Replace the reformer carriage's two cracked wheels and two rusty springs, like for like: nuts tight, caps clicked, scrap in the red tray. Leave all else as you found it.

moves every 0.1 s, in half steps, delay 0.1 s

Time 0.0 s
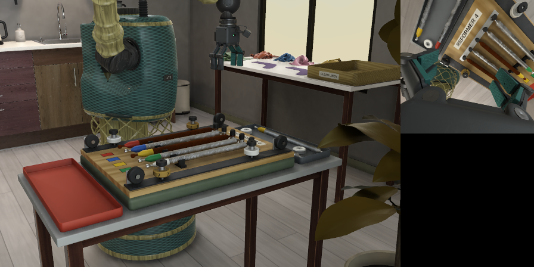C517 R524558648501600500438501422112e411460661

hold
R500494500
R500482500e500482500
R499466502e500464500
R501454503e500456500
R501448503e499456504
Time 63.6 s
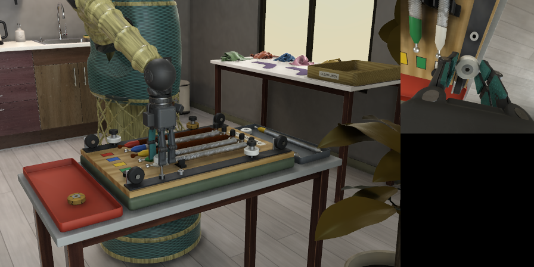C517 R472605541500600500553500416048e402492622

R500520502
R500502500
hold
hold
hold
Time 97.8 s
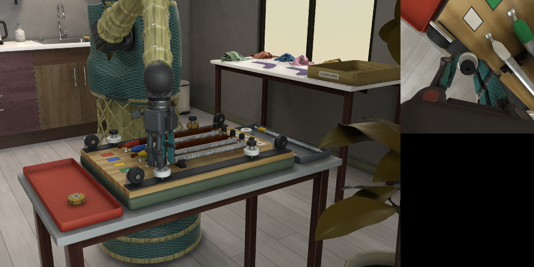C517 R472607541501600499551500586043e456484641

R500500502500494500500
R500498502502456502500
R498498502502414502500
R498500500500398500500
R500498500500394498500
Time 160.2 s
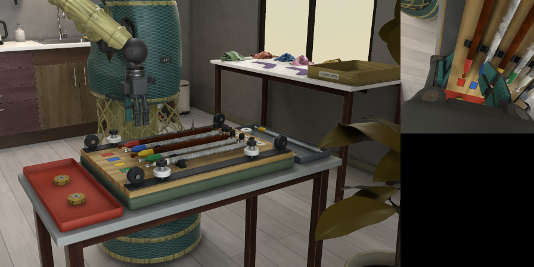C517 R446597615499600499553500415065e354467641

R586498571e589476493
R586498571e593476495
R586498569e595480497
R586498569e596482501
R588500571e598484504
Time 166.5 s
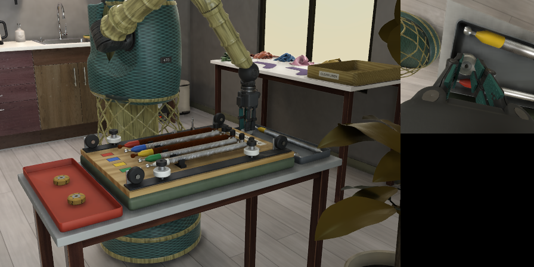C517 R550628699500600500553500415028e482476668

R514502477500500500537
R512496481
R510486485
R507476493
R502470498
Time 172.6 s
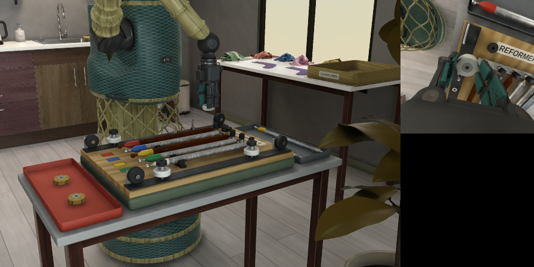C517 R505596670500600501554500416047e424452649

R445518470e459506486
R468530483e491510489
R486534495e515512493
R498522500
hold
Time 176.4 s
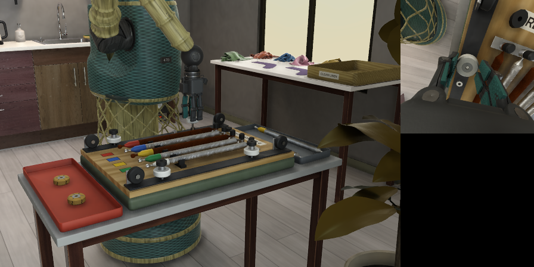C517 R491607663500600500554500416047e419455645

R502508500
R500508500
R500508502
R500508502
R500508500
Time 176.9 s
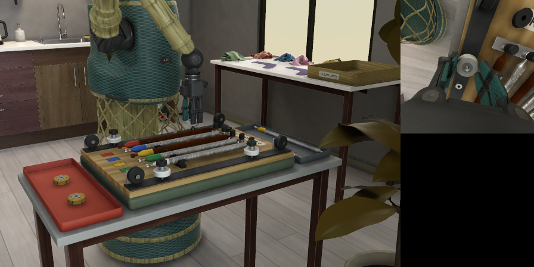C517 R491610663500600500554500416047e421456645

R500508500
R500508500
R500508500
R500508500
hold
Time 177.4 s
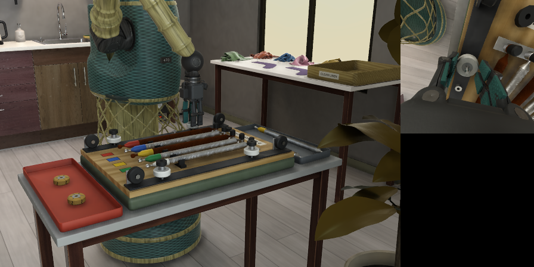C517 R491612663500600500554500416047e423457644

hold
R502502502500500500514
hold
hold
hold
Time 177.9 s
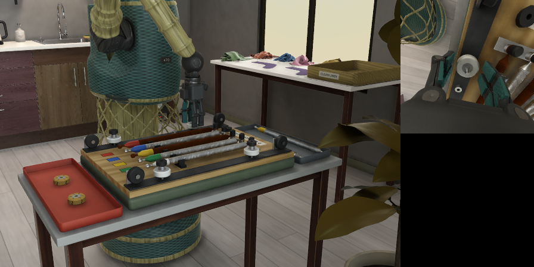C517 R492613663499600500554500416062e424457645

R500494500
R500476500e478492500
R498460500500500500474e464486500
R492452497e455480504
R487454493e449482505
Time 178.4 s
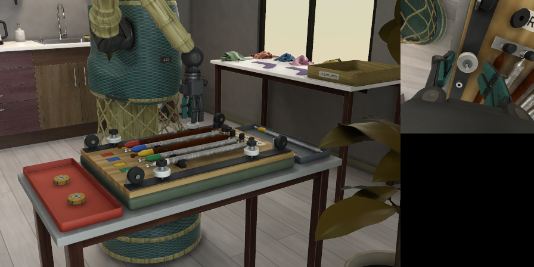C517 R491607663500600500554500416062e420456645

R470472481e444490499
R455490471e440498494
R447500467500502500500e439502490
R451504471
R468514481
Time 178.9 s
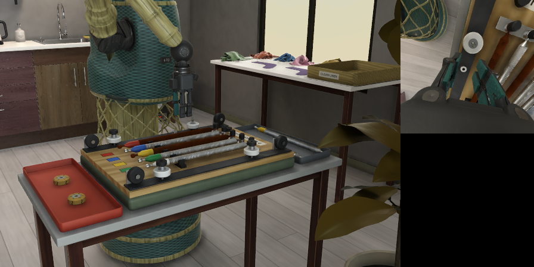C517 R481602656500600500553500415035e404453644

R485522490
hold
R500504500
hold
hold
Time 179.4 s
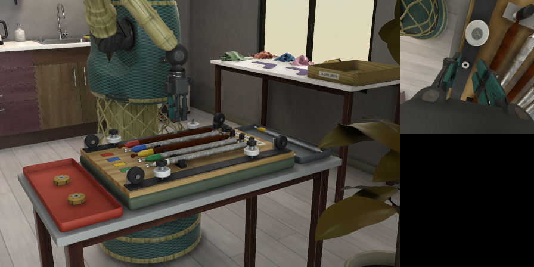C517 R477605654500600500553500415036e402455643

hold
hold
R500514500
R500530500
R500540498500500498500e525518488
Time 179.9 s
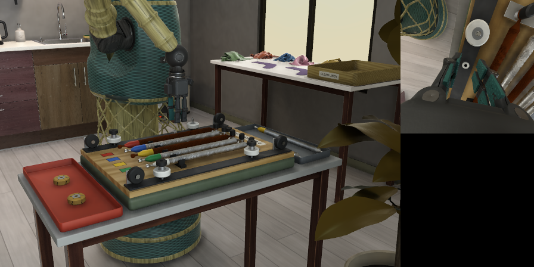C517 R477607654500600500553500415036e403455642

R500542498e527520487
R498540500e531520489
R500530500e527514495
R500516502e514508497
Re504502500
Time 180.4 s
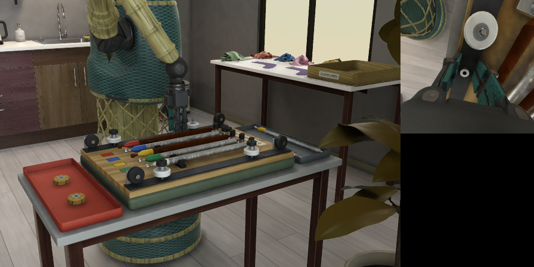C517 R477617654500600500553500415036e411460640

hold
R502500500498500500465
R502500500
hold
hold
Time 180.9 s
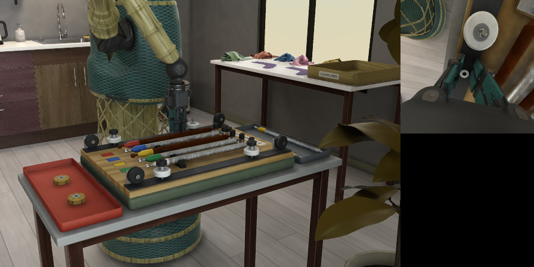C517 R477617654501600499553499415019e412460640

hold
hold
hold
R500482500
R502464502e465488505
R507444507
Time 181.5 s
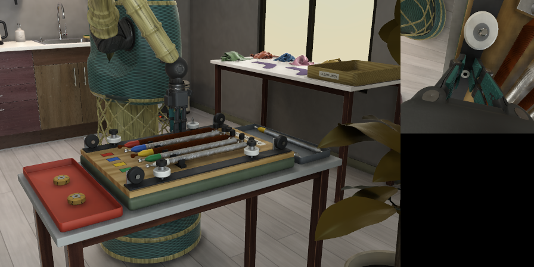C517 R477616654501600499553499415019e411459640

R515436512
R536446524
R555468535
R563486538e555496509
R559498538e556504505
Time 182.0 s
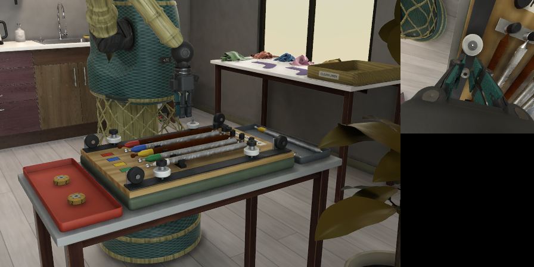C517 R485602659500600499553499415019e409452645

R541504528e546506504
R526508519e530506503
Re514504501
hold
R500500500
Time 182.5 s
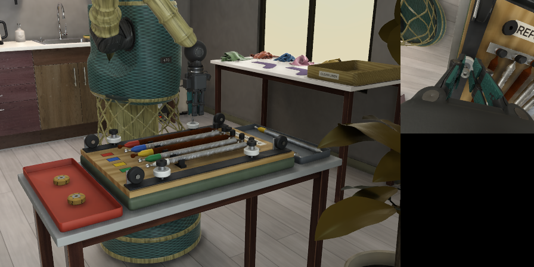C517 R495603666500600499553499415019e420453647

hold
hold
hold
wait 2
R502500500
R502504500
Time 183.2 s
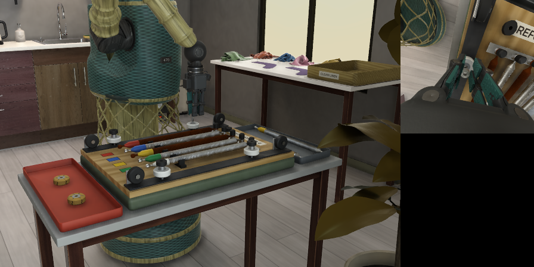C517 R495603665501600499553499415019e420453647

R502508500
R500510500
R500510500
R500510500
R500510500
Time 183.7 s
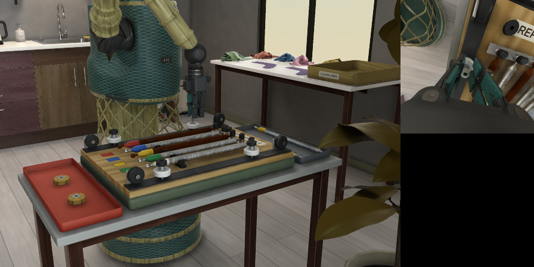C517 R495605665501600499553499415019e422454646

R500510500
R500510500
R500508500
R500508500
R500510502
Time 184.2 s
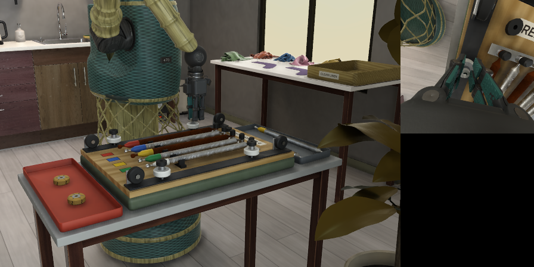C517 R495608665501600500553499415019e424455646

R500514502
R500500500
hold
hold
hold
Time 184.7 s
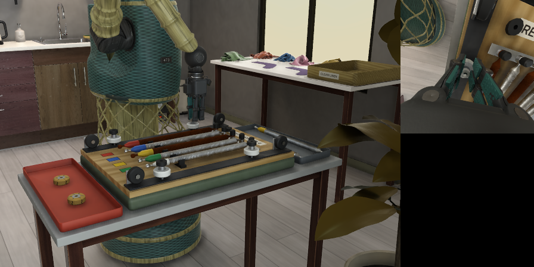C517 R495608665500600499553499415019e424455646

hold
hold
hold
R498502498
R498504500
R502504502
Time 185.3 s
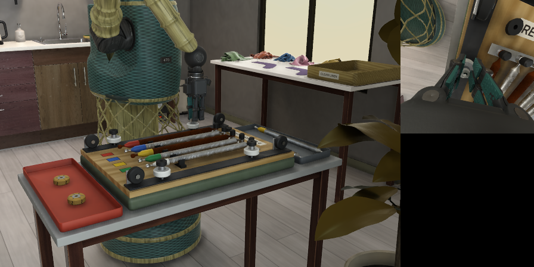C517 R495608665501600499553499415019e424455646

R504504504
R504504500
R502504498
R498504500
R498506502
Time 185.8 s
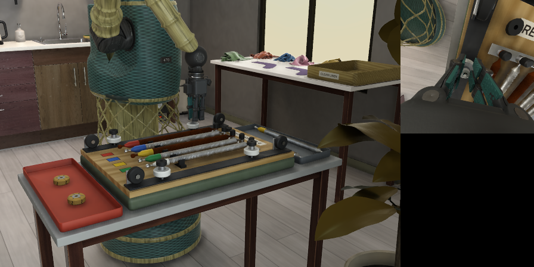C517 R495608665500600499553499415019e425455646

R498508500
R500512500
R500516500
R500500500
hold
